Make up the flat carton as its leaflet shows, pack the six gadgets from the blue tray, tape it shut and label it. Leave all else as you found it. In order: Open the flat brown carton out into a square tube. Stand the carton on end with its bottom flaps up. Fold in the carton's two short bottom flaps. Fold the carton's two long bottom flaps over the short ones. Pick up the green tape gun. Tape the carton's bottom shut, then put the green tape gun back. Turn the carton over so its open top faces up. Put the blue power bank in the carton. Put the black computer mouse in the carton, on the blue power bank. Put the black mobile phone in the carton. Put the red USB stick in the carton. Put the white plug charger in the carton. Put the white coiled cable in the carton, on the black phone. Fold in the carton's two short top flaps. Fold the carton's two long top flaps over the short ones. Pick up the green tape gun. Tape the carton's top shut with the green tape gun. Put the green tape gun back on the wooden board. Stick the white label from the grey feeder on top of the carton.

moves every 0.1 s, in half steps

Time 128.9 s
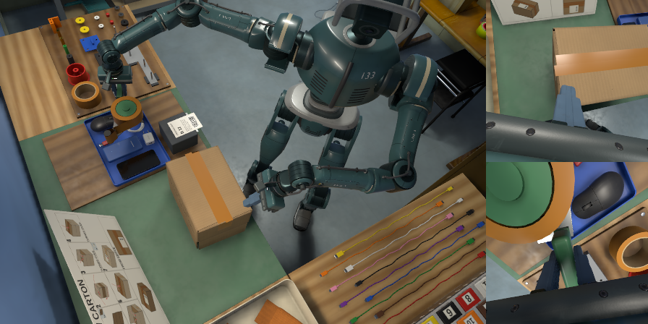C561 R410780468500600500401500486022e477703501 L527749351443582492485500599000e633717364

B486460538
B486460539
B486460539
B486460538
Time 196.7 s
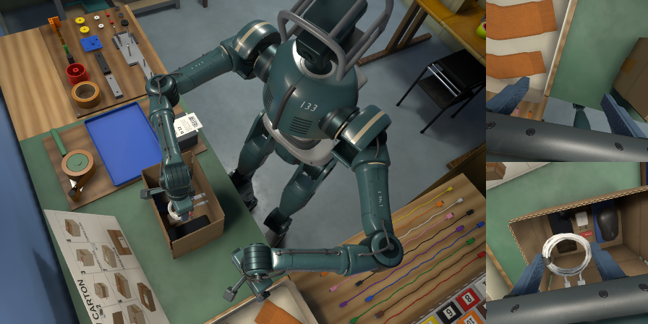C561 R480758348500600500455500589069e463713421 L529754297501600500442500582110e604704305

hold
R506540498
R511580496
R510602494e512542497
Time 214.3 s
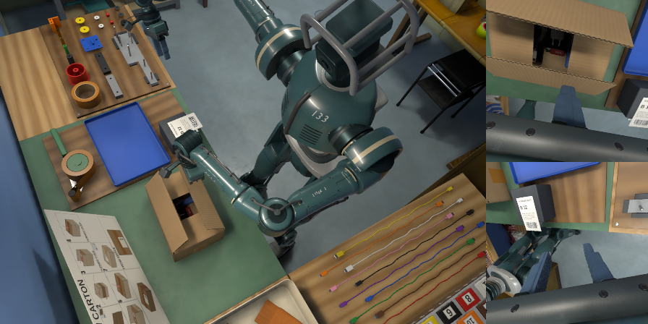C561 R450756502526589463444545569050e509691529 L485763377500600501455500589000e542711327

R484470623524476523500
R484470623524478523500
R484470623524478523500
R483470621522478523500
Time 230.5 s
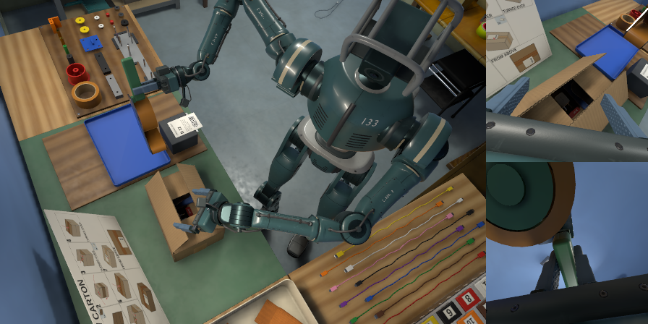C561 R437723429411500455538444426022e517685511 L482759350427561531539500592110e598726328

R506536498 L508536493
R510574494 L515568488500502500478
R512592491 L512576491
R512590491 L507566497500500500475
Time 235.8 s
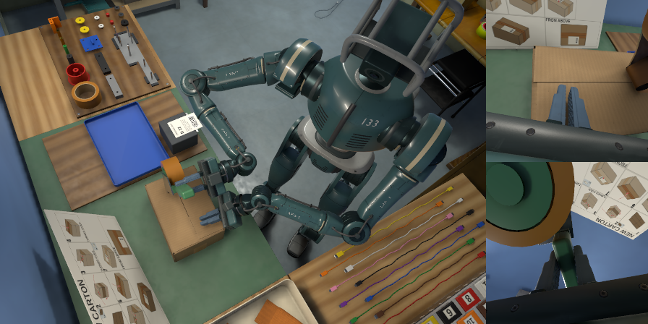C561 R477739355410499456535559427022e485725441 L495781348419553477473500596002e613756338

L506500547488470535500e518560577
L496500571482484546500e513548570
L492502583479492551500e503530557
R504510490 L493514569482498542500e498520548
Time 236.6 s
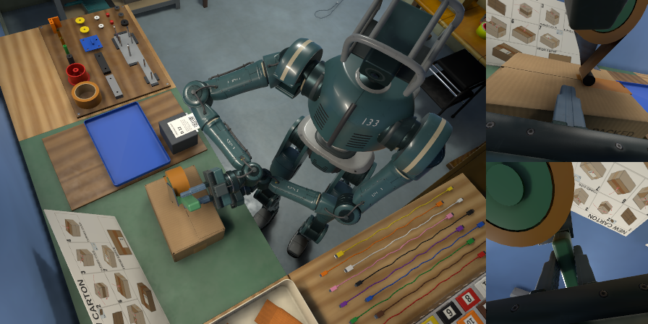C561 R483740345410499456535559428022e487728431 L495784367407511464464500593000e615768358

R527508438
R529508437
R529508437
R528508440
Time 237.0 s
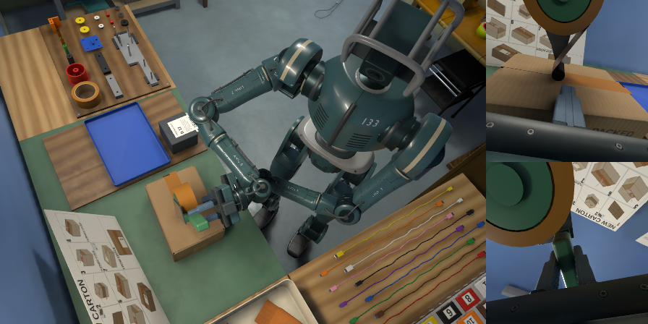C561 R489740331410499456535559427022e493730417 L495784367407511464464500593000e615768358

R528508440
R527508442e534502445
R527510442
R525510445
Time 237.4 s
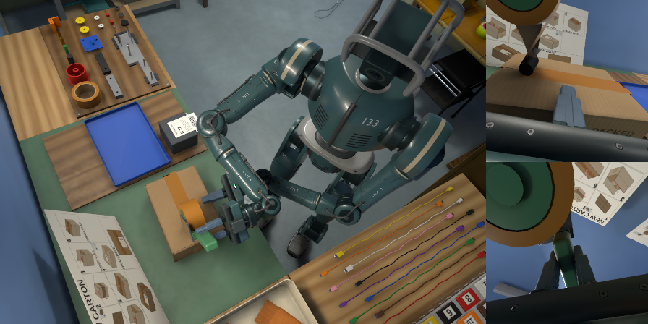C561 R496740319410499456535559428022e500730405 L495784367407511464464500593000e615768358

R524508445
R523508444499500498500
R526510440504500500500
R532516434513498506500
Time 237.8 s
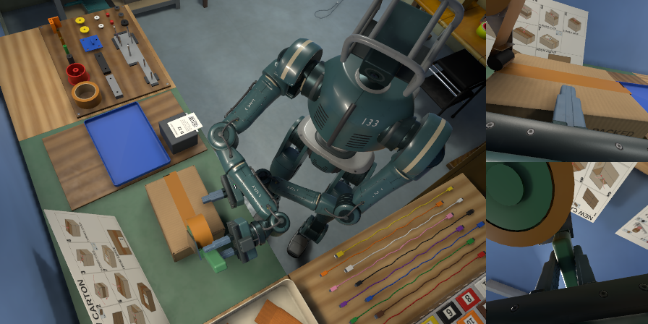C561 R501740309410500456535561429022e509730395 L495784367407511464464500593000e615768358

R536526423527498513500
R537538421536500520500
R534554424541500522500
R527566442540500521500
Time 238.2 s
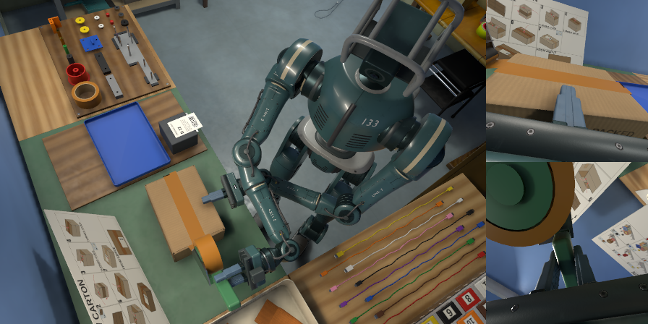C561 R509751291410499456525582448022e527731383 L495784367407511464464500593000e615768358

R516570464538500519500
R504558488531498513500
R491538510522498511500
R486524519513500506500
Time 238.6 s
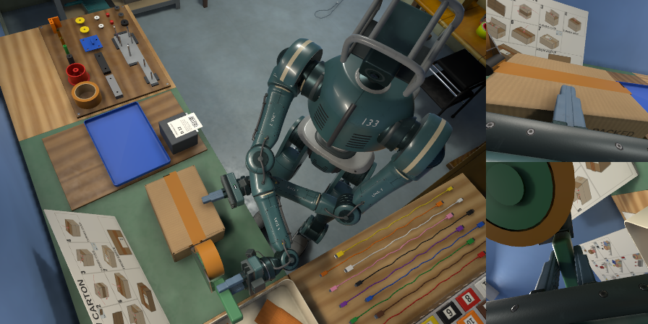C561 R511761289411500454518592464022e537734380 L495784367407511464464500593000e615768358

R488518513
R487520511
R488526509
R488534509
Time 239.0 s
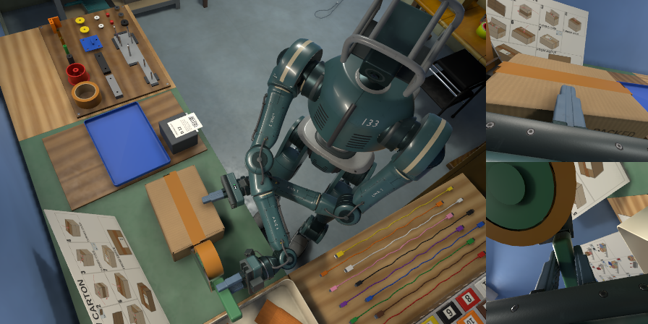C561 R511766290411501454520591463022e537736382 L495784367407511464464500593000e615768358

R488538509
R488530507
R488516507
hold
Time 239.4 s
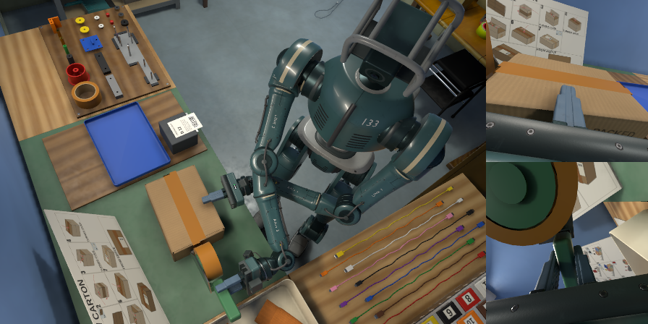C561 R510770290411501454520591463022e540739382 L495784367407511464464500593000e615768358

hold
R492498501
R500480485498504501500
R511460468488502496500
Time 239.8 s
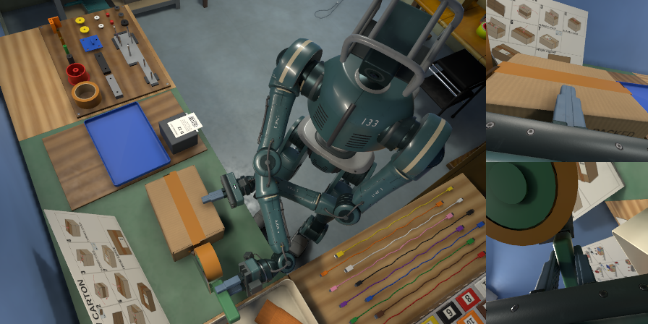C561 R510768288410500456519590461022e543738381 L494784367407511464464500593000e615768358

R510448477481500490500
R497446503481500490500
R484442519482500492500
R482432526478500489500
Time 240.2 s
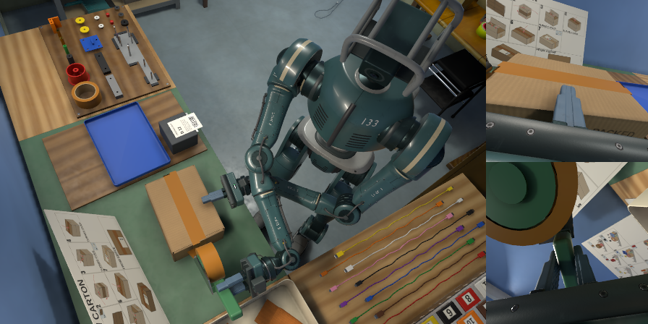C561 R510756289410500456526581448022e536734380 L494784367407511464464500593000e615768358

R479410534471500486500e409464521
R475394545465500484500
R469390551463500482500
R465400559465500484500
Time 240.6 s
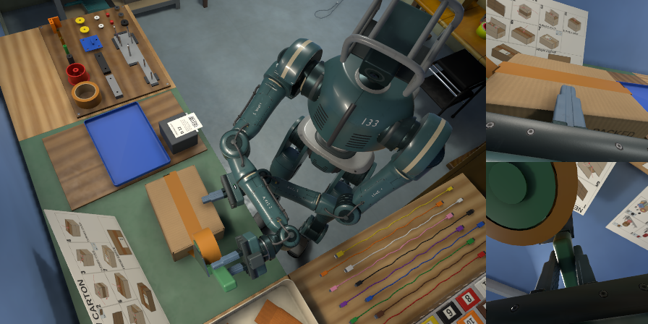C561 R506734299411501455536561429022e518727386 L495784367407511464464500593000e615768358

R459422570471500488500
R452448586477500490500 L505514491
R443470600481500490500 L504490488503500490500
R440484610484502491500 L505470481502504484500
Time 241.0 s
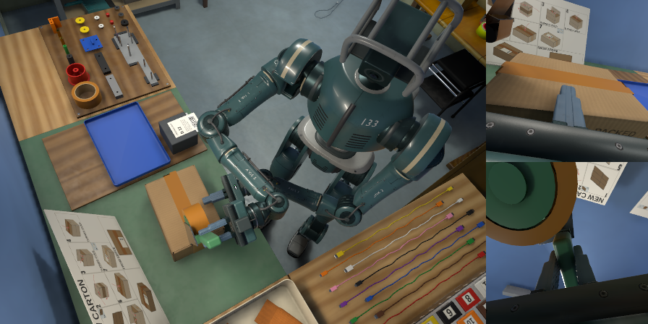C561 R496724318411501455541545420022e501724400 L495783366408515465464500593000e616768357

R440488614484502493500 L508464471504510477500
R442490614485502495500 L512476465504516473500
R442490614484500493500 L514486464503518471500
R442494614484500491500 L514488464503518471500
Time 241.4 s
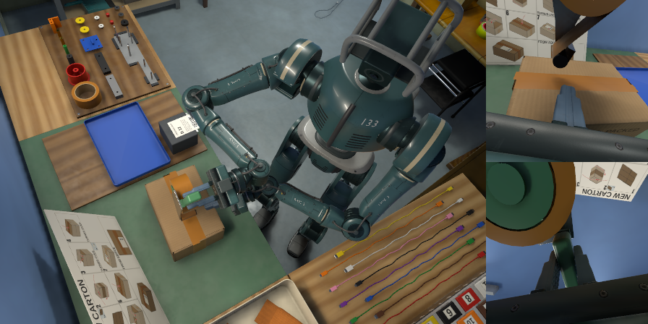C561 R484722342411500455543532416022e488725424 L498778358409534475475505597000e617763344

R442498614484502491500 L516490465505520470500
R442502614482502492500 L518490463505520468500e496430420
R443504611479500491500 L518490463505518468500e493424428
R443506611478500489500 L518490465505518470500
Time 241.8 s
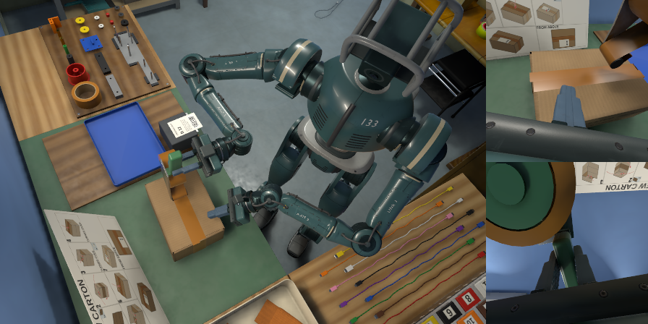C561 R471723366411500455545515412022e484722453 L501775350417555489490506599000e616749327

R445508610481502490500 L519490467507520469500
R445508610481502490500 L519488462506518467500
R445508610479502491500 L519488462505518468500
R443508611478502489500 L520488464505518468500
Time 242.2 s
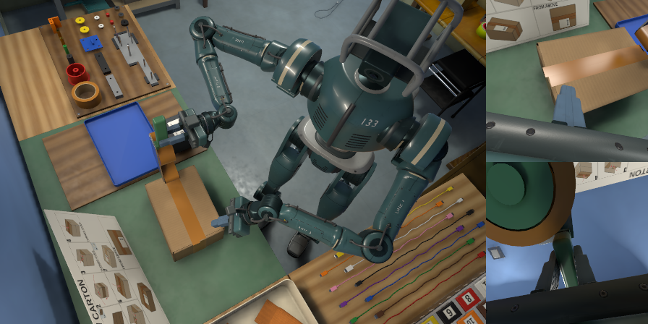C561 R459726390411500455545497411022e490710483 L505773342431573501505504600000e615733318

R443508611480502488500 L520488464505518470500
R443508611480502488500e570424590 L518488469505516474500
R444510613478502489500 L511494485503510486500
R448512607477508485500 L504498499
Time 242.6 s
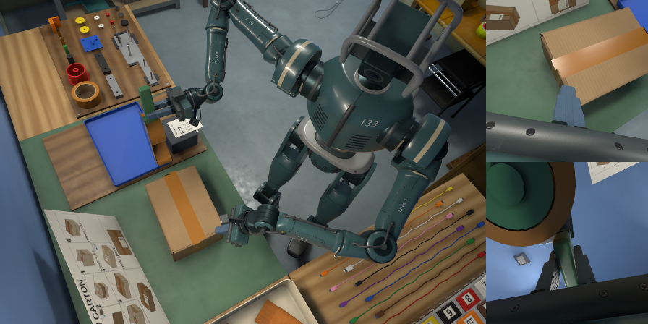C561 R447728415410500456543479412022e505693503 L508771337443582508515500599000e613726315

R461522586480522476500
R472530569480532467500
R475534562479538463500
R478534563477538464500
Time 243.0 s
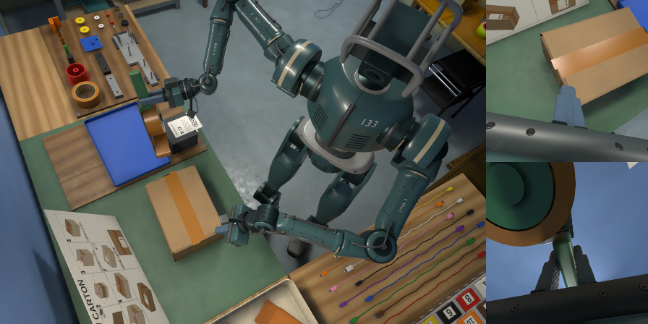C561 R441735430404518476514457411022e511688507 L508771337443582508515500599000e613726315

R479536562477538464500
R479536562479538463500
R481536561479536463500
R483536560479536463500
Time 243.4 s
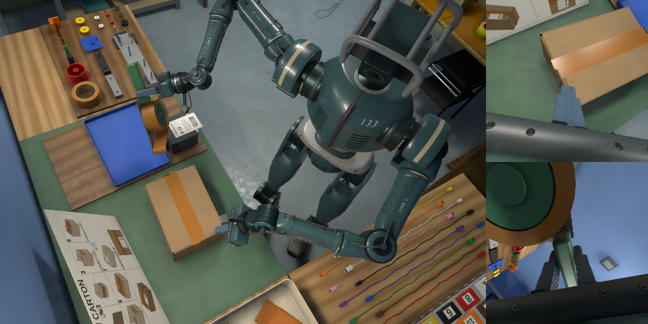C561 R437743444409542497477444421022e512688508 L508771337443582508515500599000e613726315

R486536562479536463500e510502509
R485536560479536463500
R487536559479538463500
R487536559478538461500
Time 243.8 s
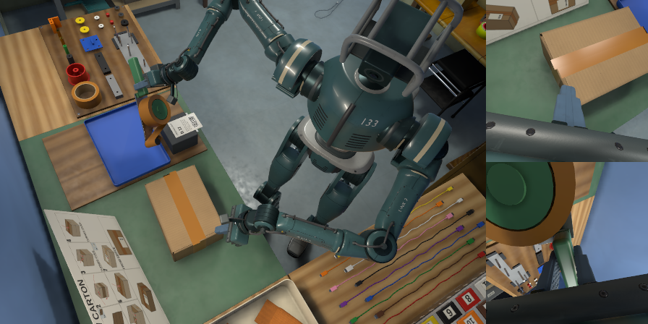C561 R434750455423563511445444438022e514688509 L508771337443582508515500599000e613725315

R488534556478536461500
R490534556477536464500
R490534556477538464500
R490532556478538461500
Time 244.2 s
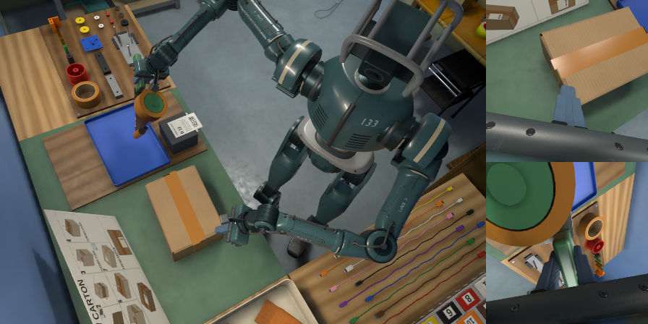C561 R431759469451586516415457470022e512688508 L508771337443582508515500599000e613725316

R491532553478536461500
R490532551477538464500
R490530551477538464500
R490528551478538461500
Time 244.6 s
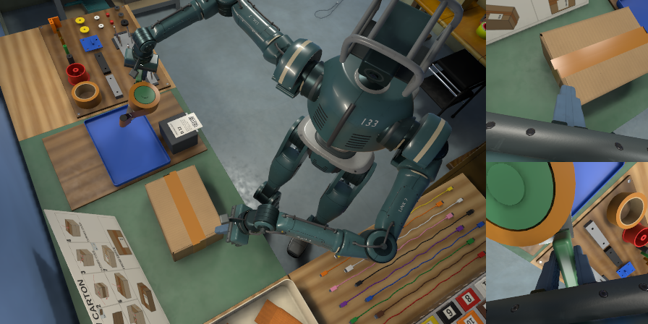C561 R429766480481598510402481501022e507692505 L508771337443582508515500599000e613725315

R490528551478536461500
R491522542481532469500
R496508523490518485500
hold
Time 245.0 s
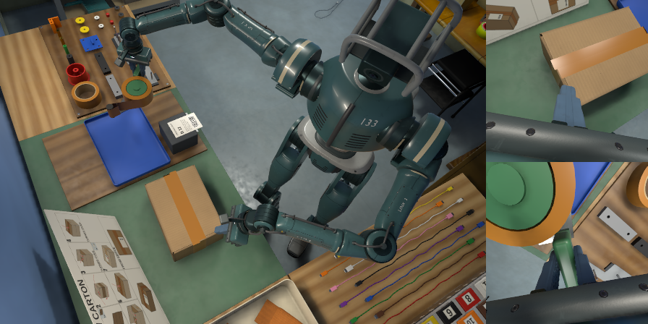C561 R427771487500600501402500519022e500698499 L508771337443582508515500599000e613725315

R502496499
hold
B500499501
R500496500496500500500 B498497504
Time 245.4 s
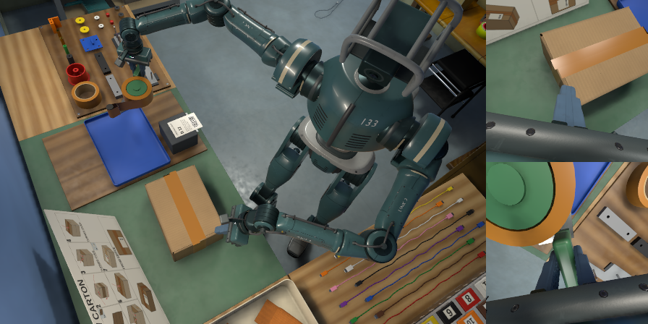C561 R427771487500600502402499519022e500698499 L508771337443582508515500599000e613725316

B496494508
B493490513
B491486517
B489482522
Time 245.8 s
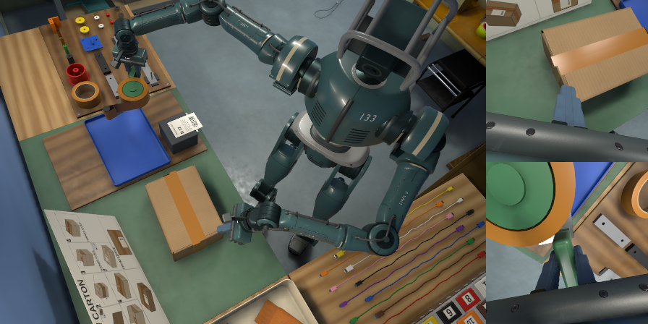C561 R423770485500600501401500515022e496698499 L510771338443582506510500599000e615725320

B487479527
R499498498496500500500 B485476531
B484473534
B482470538
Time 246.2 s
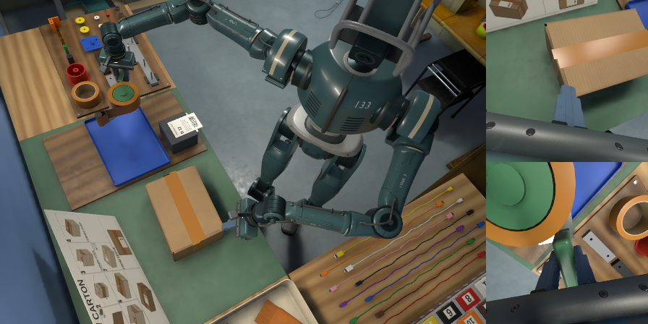C561 R413770478500600500400500505022e485698499 L513771340442582500501500600000e620725332

B481468541
R502496499 B479466544
B478464546
L500500500 B478462548
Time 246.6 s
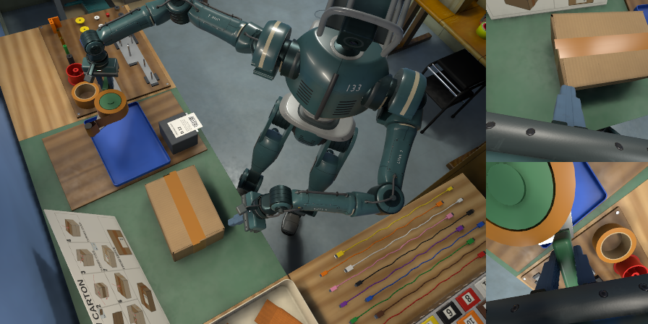C561 R400770467500600500400500492022e469698498 L519771344443582493487500599000e625725350

B478461549
B477460550
B476460550
B476460550
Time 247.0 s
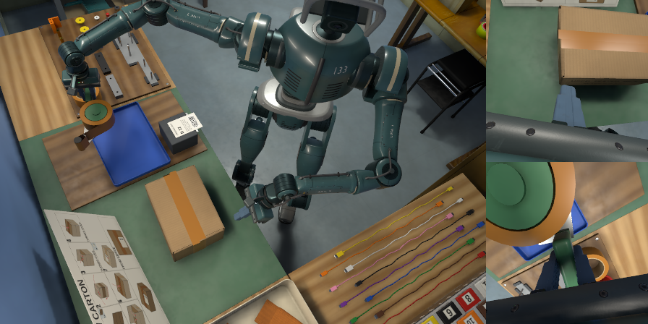C561 R388770452500600500403500477022e451698493 L523771349445582484472500596000e628725370

B477461550
B477461549
B478462547
B479464546
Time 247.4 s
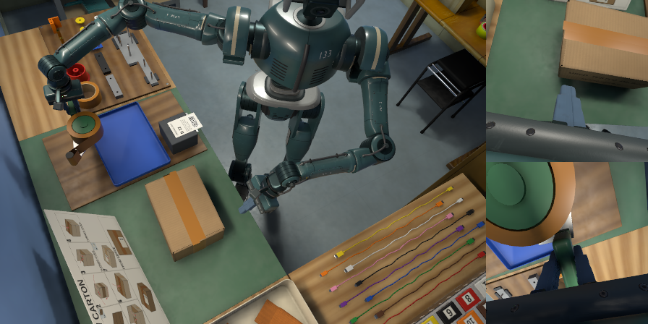C561 R378770437500600500407500463022e434698487 L527771354448582476459500591000e627726391

B480466544
B481468540
B482470537
B483473534
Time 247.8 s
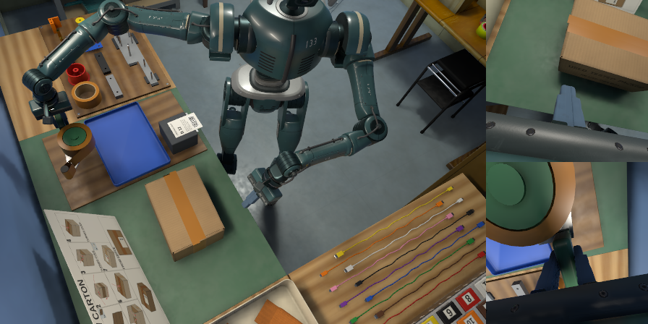C561 R371770423500600500412500452022e421698479 L529771359451582470448500585000e624725408

B485477531
B488480526
R502496499 B490483522
B491486517
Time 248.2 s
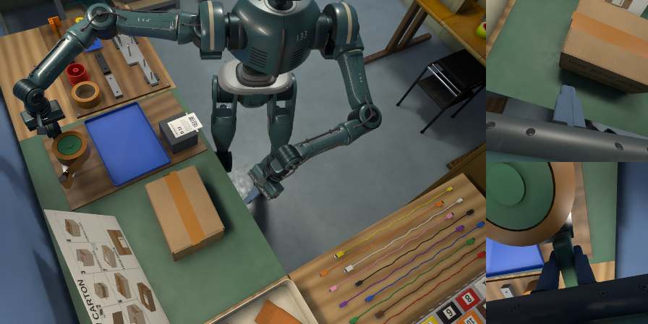C561 R368770414500600500416500445022e413698473 L531771362453582466442500581000e622725419

B493490512
B496494508
hold
hold
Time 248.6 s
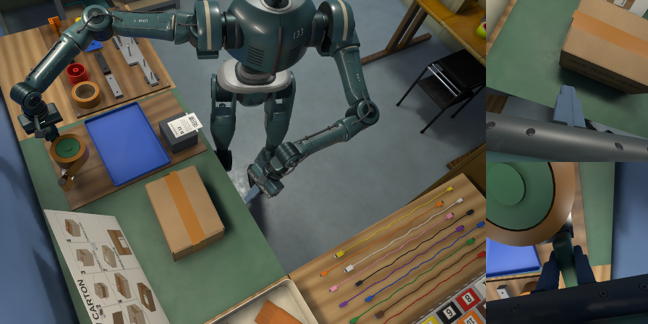C561 R368770411500600500417500444022e411698471 L531771363454582465440500580000e620725423

hold
hold
hold
R495538509 L531492503504494499500
R490578517499502498500 L562484505505488496500
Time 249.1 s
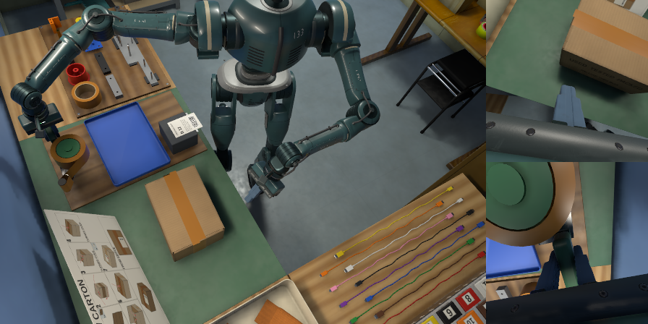C561 R367774412500600500417500444022e411698471 L533770363455582466439500579000e622725423

R487596520 L578482506507486495500
R487594520499502498500 L576482506507486495500
R487592520497502499500 L573482505507486495500
R488586518497502499500 L573482505507486495500
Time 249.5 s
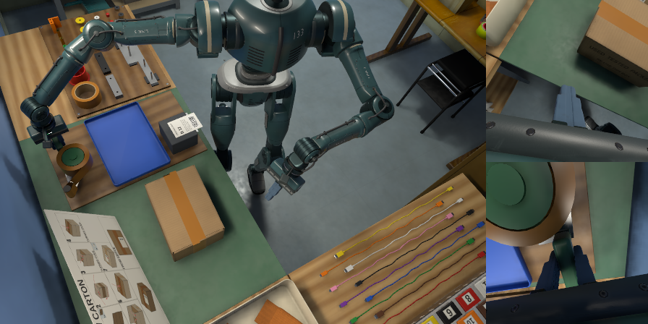C561 R364795416500600500416500446022e412705463 L550766364462585465431499572000e633722426

R492568512499502498500 L576484506507484495500e546478518
R498550505 L576482506507484495500
R501528502 L576482506507486495500
R502512499500500500528 L574482507507486495500
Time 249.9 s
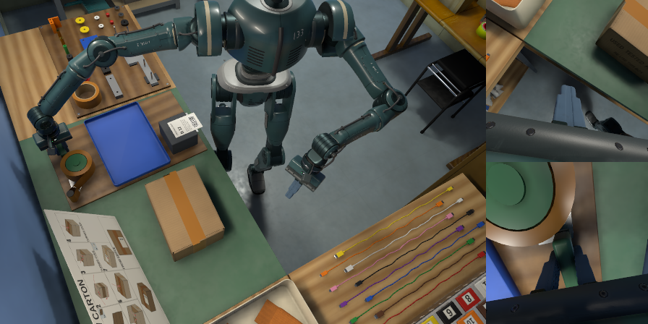C561 R363807418500600500416500446022e414712457 L566762365469588465423498563000e643718431

L574482507507486495500
R502496499500500500500 L571482506507486495500
R501452502 L573484505508486493500
R506408500503498501490 L574482507506486493500
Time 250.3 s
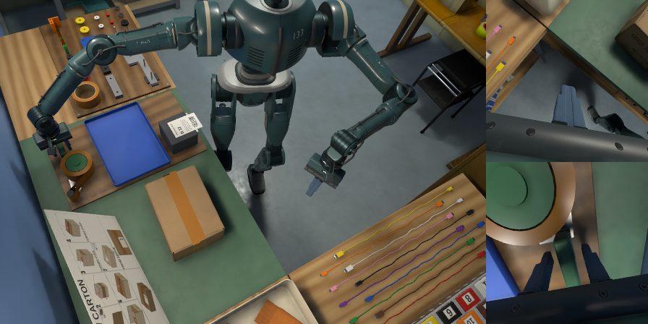C561 R363804418500600500416500446049e413709459 L582759366476591466416498555000e651715436

R530410499514482509500 L574482507507486495500
R555438493524466516500 L574482507507486495500e529478525
R583466482519460520500 L573482505507486495500
R606484475510462520500 L573482505507486495500
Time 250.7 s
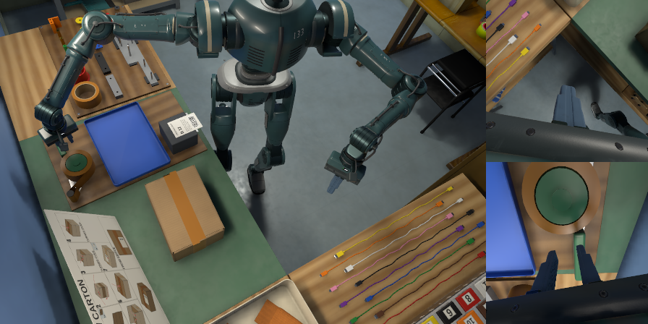C561 R374789416488599511428499431030e411699469 L598755367483593468411499545000e657711441

R618490472505464517500 L574482507507484495500
R620492472504464516500 L569484507507486495500
R619494470504464516500 L542490503505492496500
R621494469501464514500 L513496501
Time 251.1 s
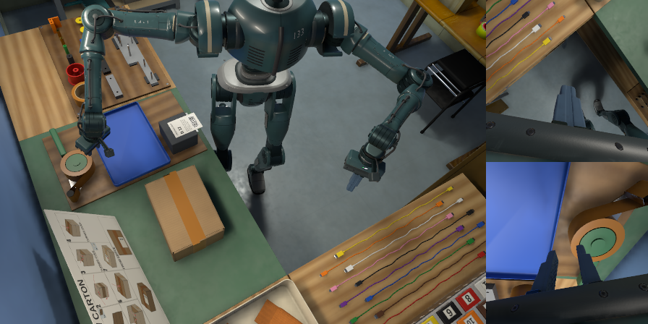C561 R400787410472596509450494414030e411698470 L612751368488595471407500537000e661709446

R621492469497464514500
R619492468492466512500
R620492467487466510500
R624492466484466509500
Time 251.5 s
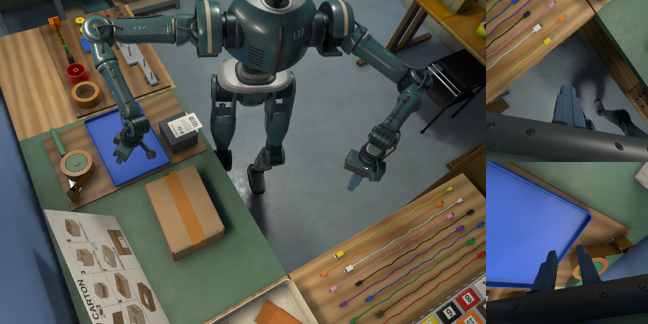C561 R426785402462592495475485404030e412702464 L612751369489595471407500537000e661709446

R623492464481466507500
R623492462480466508500
R623492464477466507500e527548433
R624490466475468503500e535546430
